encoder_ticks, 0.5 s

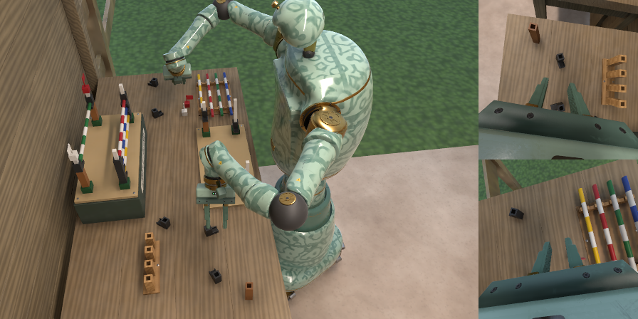R joints 106 52 -118 100 -144 112 104, 480 -400 109, -1 -50 -87, -100 1 0, 28. L joints 103 63 -105 126 120 -134 14, 395 367 154, 7 49 -87, 99 -14 -1, 38. Torso joints 349. Base. Camera 422 1055 1188, -9 -67 -74, -99 14 0
3257,2634,704,3183,413,3323,3228,28,3222,2761,854,3487,3415,521,2211,38,349,0,0,2048

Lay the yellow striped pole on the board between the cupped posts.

3235,2642,706,3164,406,3293,3229,28,3222,2761,854,3488,3416,520,2212,38,349,-1,0,2048
